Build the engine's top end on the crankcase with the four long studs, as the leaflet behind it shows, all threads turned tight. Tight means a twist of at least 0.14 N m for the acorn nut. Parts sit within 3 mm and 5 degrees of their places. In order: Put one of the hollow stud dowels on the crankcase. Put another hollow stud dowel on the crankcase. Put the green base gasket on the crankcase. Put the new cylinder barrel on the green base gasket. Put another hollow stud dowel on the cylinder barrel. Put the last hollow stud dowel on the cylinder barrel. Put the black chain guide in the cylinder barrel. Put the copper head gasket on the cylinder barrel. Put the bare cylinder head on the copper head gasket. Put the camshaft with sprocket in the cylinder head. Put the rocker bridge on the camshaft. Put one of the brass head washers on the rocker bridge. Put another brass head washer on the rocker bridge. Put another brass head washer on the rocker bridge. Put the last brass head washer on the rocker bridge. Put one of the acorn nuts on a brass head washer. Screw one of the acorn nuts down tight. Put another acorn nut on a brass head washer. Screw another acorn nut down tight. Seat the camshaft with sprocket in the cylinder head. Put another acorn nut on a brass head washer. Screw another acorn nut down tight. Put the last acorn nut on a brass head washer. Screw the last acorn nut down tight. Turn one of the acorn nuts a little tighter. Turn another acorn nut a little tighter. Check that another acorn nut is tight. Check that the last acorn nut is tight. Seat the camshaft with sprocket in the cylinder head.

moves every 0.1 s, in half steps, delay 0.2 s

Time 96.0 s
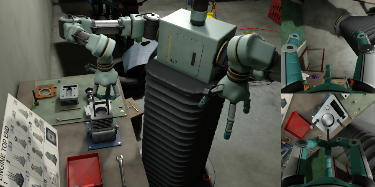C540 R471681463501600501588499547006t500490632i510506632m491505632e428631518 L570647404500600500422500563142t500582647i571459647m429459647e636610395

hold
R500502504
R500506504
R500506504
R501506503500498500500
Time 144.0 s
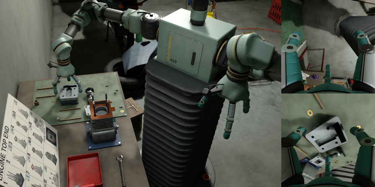C540 R410724532500600500577500564126t500429646i561536647m438535647e439641592 L570646404500600500422500563142t500582647i571459647m429459647e636610395

R502534501
R502526501
hold
R502504501
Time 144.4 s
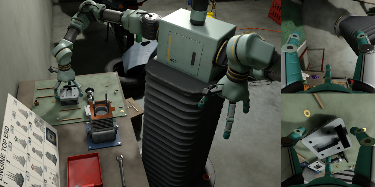C540 R410731532500600500577500564126t500429646i561536647m438535647e438643590 L570646404500600500422500563142t500582647i571459647m429459647e636610395

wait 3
Rt500506500i497498500m504498500
hold
hold
Ri497498500m504498500
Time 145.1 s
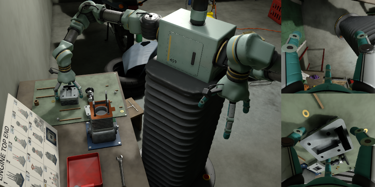C540 R410733532500600500577500564125t500430647i561535647m439535647e437643590 L570646404500600500422500563142t500582647i571459647m429459647e636610395

Ri497498500m504498500
Rt500501500i497498500m504498500
Rt500502500i497498500m504498500
Rt500503500i497498500m504498500
Rt500503500i497498500m504498500
Rt500503500i496498500m504498500
Rt500503500i501500500m499500500
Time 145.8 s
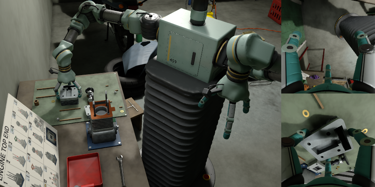C540 R410733532500600500577500564108t500438646i554531647m447531647e437643590 L570646404500600500422500563142t500582647i571459647m429459647e636610395

Rt500504501i493496501m507495501
Rt500516500i477487499m523486498
Rt500528498i462478494m537478493
Rt500531496i460477491m539476490
Ri463479492m536475491
Rt500531496i470484493m534473491
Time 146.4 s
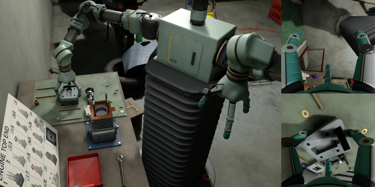C540 R410733532500600500577500564099t500441647i548527647m453531647e437643590 L570646404500600500422500563142t500582647i571459647m429459647e636610395

Ri473486494m534472491
Rm533471491
hold
R503488499i472486494m533469490
R503474499
R505446499i473487494m532468490
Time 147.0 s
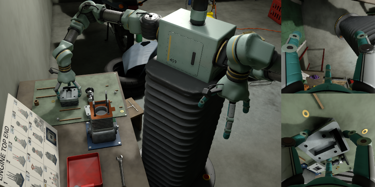C540 R410733532500600500577500564094t500442647i544524647m453531647e437643590 L570646404500600500422500563142t500582647i571459647m429459647e636610395

R509412496
R520380493m532468490
R531368491
R543368483500498500500
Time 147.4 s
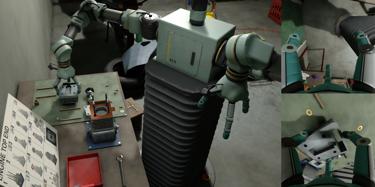C540 R410724532500600500577500564094t500441647i542525647m451530647e439642592 L569646404500600500422500563142t500582647i571459647m429459647e636610395

R554376476t500529497i477487495m532468490
R563384468500498500500
R573392460498498499500
R578400451498496499500i479487495m533468490
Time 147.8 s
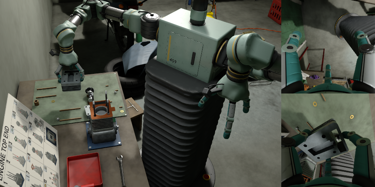C540 R418701529500600500576500565094t500441647i541525647m450529647e441639595 L570646404500600500422500563142t500582647i571459647m429459647e636610395

R582406444e470476452 Le498500499
R582414437e465466437
R582420430500498500500i480488496m532467490
R579430422
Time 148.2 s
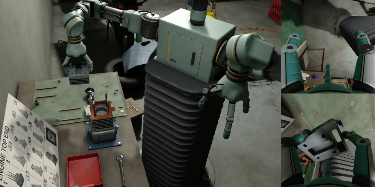C540 R432685520500600500575500566094t500441647i541524647m450529647e438637590 L569646404500600500422500563142t500582647i571459647m429459647e636610395

R579436414498498499500t499530496i481489496
R575444405498498499500
R571450400498498499500t499530496i483489496
R564458394498498499500
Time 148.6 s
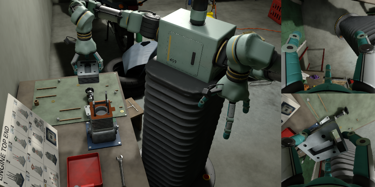C540 R446673505500600500574500567094t500440647i541525647m450528647e431629574 L569646404500600500422500563142t500582647i571459647m429459647e636610395

R557468392e489468366
R546480395t499531496i485489497m533467489e497478377
R536492409e502490396
R522502432e503500425
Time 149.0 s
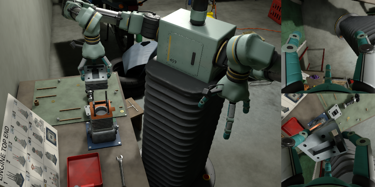C540 R457667486500600501573500568094t500440646i541524647m450528647e426623550 L570647404500600500422500563142t500582647i571459647m429459647e636610395

R511510462t499531497i486490497m532466489e501506459
R504512486e499508486
R501506498t499531496i487490497
Rt499531496
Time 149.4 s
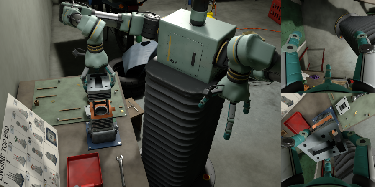C540 R461669474500600501574499568094t500440647i541524647m450528647e427622534 L570647403500600500422500563142t500582647i571459647m429459647e636610396

Rt499531496i488490497m532467489
Rt499531497i488490498
Rt499531497i489490498m533467489
Rt499531497
Rt499531497
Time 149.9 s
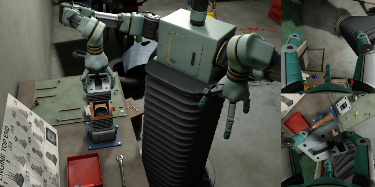C540 R460670473500600500573500568094t500440647i541524647m450528647e427622534 L570646404500600500422500563142t500582647i571459647m429459647e636610396

R502492504497498501500t499531497
Rt499531497
Rt499531497
R502492501498500499500t499531497
Rt499531497
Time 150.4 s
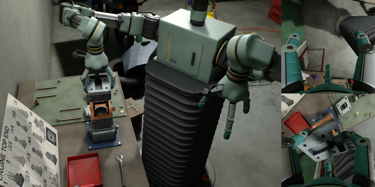C540 R460670473500600500573500568094t500440647i542524647m450528647e427622534 L570647404500600500422500563142t500582647i571459647m429459647e636610396

Rt499531497
Rt499531497i489490498
Rt499531497m533467489
Rt499531497
R502494504t499531497
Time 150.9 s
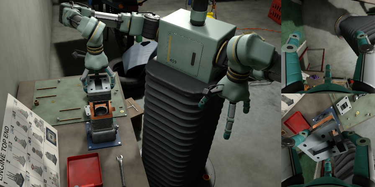C540 R460670473500600500573500568094t500440647i542523647m450528647e426623534 L570647404500600500422500563142t500582647i571459647m429459647e636610396

Rt499531497
R501494505t499531497
R502492504t499531497
Rt499531497
Rt499531497
Rt499531497i489489498
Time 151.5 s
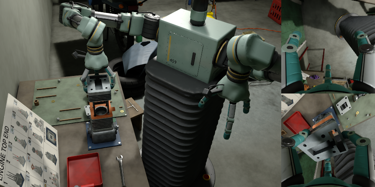C540 R461670474500600500573500568094t500440647i542523647m450528647e426623534 L570647404500600500422500563142t500582647i571459647m429459647e636610396

Rt499531497
R501496503t499531497
R502500504t499531497
R502504504498498499500t499531497
R502504504t499531497
R502506504t499531497
R502506504497498501500t499531497
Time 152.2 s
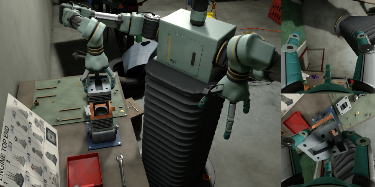C540 R461672474501600500573500569094t500439647i542523647m450528647e426623534 L570647404500600500422500563142t500582647i571459647m429459647e636610396

R502506501t499531497
R502504501t499531497
R502504501498500499500t499531497
R502506504t499531497
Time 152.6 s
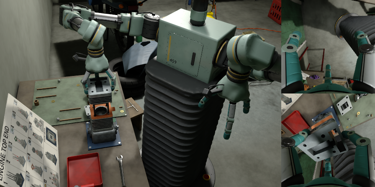C540 R461674474501600499572500570094t500439647i542523647m450528647e426625535 L570647404500600500422500563142t500582647i571459647m429459647e636610396

R502504504t499531497
R502502504t499531497
R502498501t499531497
Rt499531497
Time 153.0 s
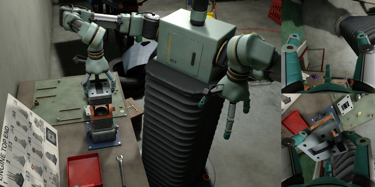C540 R461676474501600499572500570094t500439647i542523647m450528647e426627535 L570647404500600500422500563142t500582647i571459647m429459647e636610396

Rt499531497
Rt499531497
Rt499531497i489489498
R502494504t499531497
R502508504t499531497
R502524504t499531497
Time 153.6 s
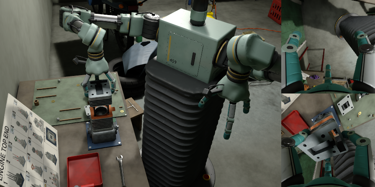C540 R461677474501600499572500570094t500439647i542523647m450528647e426627535 L570647404500600500422500563142t500582647i571459647m429459647e636610396

R502542501t499531497
R502548501t499531497
R502544501t499532497
R501532503t499531497
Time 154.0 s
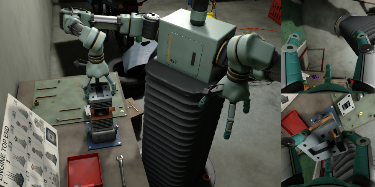C540 R461682474501600499572500570094t500439647i542523647m450528647e425630535 L570647404500600500422500563142t500582647i571459647m429459647e636610396

R502516504t499532497
Rt499532497
Rt499532497
R502492501t499532497
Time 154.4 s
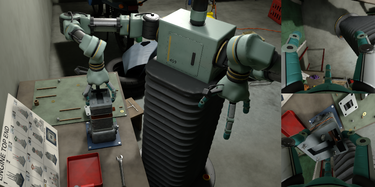C540 R461690474501600499572500570094t500439647i542523647m451528647e425635535 L570647404500600500422500563142t500582647i571459647m429459647e636610396

Rt499532497
Rt499532497
Rt499532496m533467488
R501494503t499532496
R501496503t499532497
R502500501t499532497m532467489
R502502501t499532496
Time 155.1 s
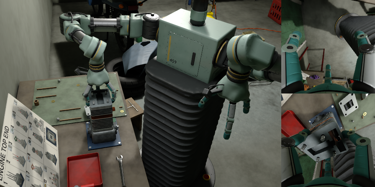C540 R461690474501600499572500570094t500439647i543523647m451528647e425635535 L570647404500600500422500563142t500582647i571459647m429459647e636610396

R502504501t499532497
R501504503t499532497
R502504504t499532497
R502504501t499532497
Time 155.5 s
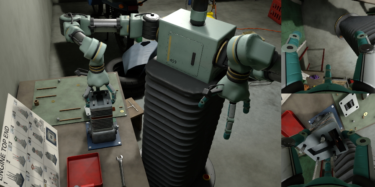C540 R461692474501600499572500570094t500439647i543523647m451528647e425636535 L570647404500600500422500563142t500582647i571459647m429459647e636610396

R502502501t499532497
R502502501t499532497
Rt499532497
Rt499532497
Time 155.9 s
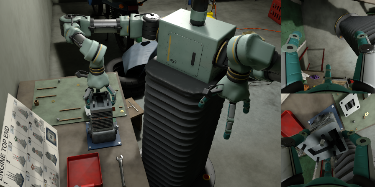C540 R461694474501600499572500570094t500439647i543523647m451528647e425637535 L570647404500600500422500563142t500582647i571459647m429459647e636610396

Rt499532497
R501496503t499532497
Rt499532497
Rt499532497
R501500503500500500500t499524499i491492499m529477494
Rt499508501i497497500m509491500
R501498503t500499500i501500500m499500500
Rt500498500i502501500m498500500
R501494503t500497500i503502500m497501500
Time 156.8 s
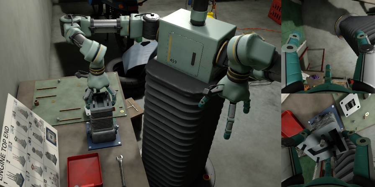C540 R461694474501600499572500569096t500438647i543523648m451529647e425637535 L570647404500600500422500563142t500582647i571459647m429459647e636610396

R502480501t500497500i504502500m496501500
R503460502t500497500i510507500m494503500
R503438502502500501500t500501500i509506499m496502500
R503424502t500503500i506505499m500501500
R501432503502500501500
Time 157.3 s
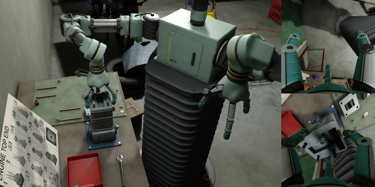C540 R461692474501600499572500570106t500434647i548526648m446531647e425636535 L570647404500600500422500563142t500582647i571459647m429459647e636610395

R501450503
R501474503
hold
hold
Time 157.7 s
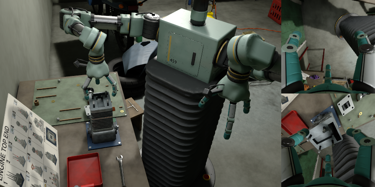C540 R461680474500600500572500570110t500437647i554531647m445532647e426629535 L570647404500600500422500563142t500582647i571459647m429459647e636610396

hold
hold
hold
R499498502
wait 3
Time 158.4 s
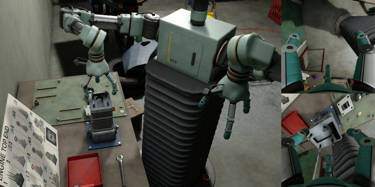C540 R461679474501600500572500570110t500437647i554531647m445532647e426628534 L570647404500600500422500563142t500582647i571459647m429459647e636610396

R498486508t500506500i497499500m502499500
R495476520499498502500t500514500i490495500m509495500
R485476549499490502500
R474486578500482500500t500508500i490494500m509495500
R465504598500474500500t500503500i490494498m509495499
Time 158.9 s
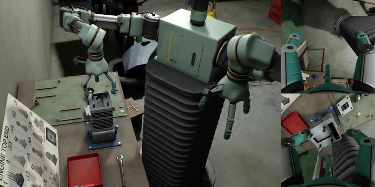C540 R460677475500600500572500570102t500443647i551529647m448530647e426627536 L570647404500600500422500563142t500582647i571459647m429459647e636610396

R463518604500468500500t500502500i490494495m509494498
R463530604500462500500t500504500i490494491m510494494
R464538602502460501500t500510494i488493487m510494490
R467544599502458501500t500512491i490494491m511494488
